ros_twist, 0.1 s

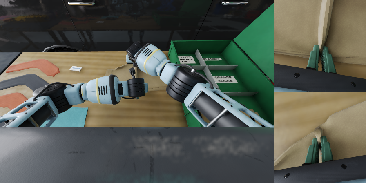R 712 11 19, 50 0 -87, 2 -100 1, 8. L 499 4 20, 55 0 -83, 2 -100 1, 9. Base. Head 0 58. Camera 162 0 519, 53 0 -85, 0 -100 0

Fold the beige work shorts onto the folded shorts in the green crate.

right_twist: {linear: {x: -0.014, y: 0.002, z: 0.080}, angular: {x: 0.00, y: 0.00, z: 0.00}}
right_gripper: {position: 0.004}
left_twist: {linear: {x: -0.012, y: 0.000, z: 0.089}, angular: {x: 0.00, y: 0.00, z: 0.00}}
left_gripper: {position: 0.006}
cmd_vel: {linear: {x: 0.000, y: 0.000}, angular: {z: 0.00}}
head: {pan: 0.00, tilt: 0.00}
